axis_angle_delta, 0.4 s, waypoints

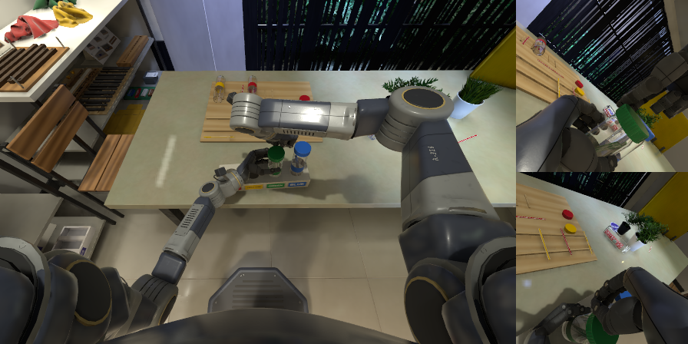R 510 -59 184, 3 0 -100, 60 -80 2, 0, tips 26 52 118, 26 57 126, 8 60 126, -10 43 56, -22 42 51. L 496 -62 123, 1 -100 -1, -100 -1 -7, 39, tips 14 -17 124, 21 -70 125, 4 -71 125, -13 -73 121, -28 -72 110. Base. Head 0 57. Camera 104 0 670, 54 0 -84, 0 -100 0

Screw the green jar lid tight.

right position: -0.8 0.4 -0.1; rotation: 0.20 0.96 0.17 1.2; gripper: 2.0; thumb: -1.0 -2.8 0.7; index: -0.1 1.7 0.0; middle: -0.1 1.4 -0.1; ring: 0.0 -0.2 0.6; little: 0.1 -0.2 0.5
left position: 0.4 0.1 0.0; rotation: -0.10 0.72 0.68 1.2; gripper: 3.9; thumb: 0.0 0.2 0.0; index: 0.0 -0.1 0.0; middle: 0.0 -0.2 0.0; ring: 0.0 -0.2 0.0; little: 0.0 -0.2 0.0
base: 0.0 0.0 0.0
head: 0.0 -0.1
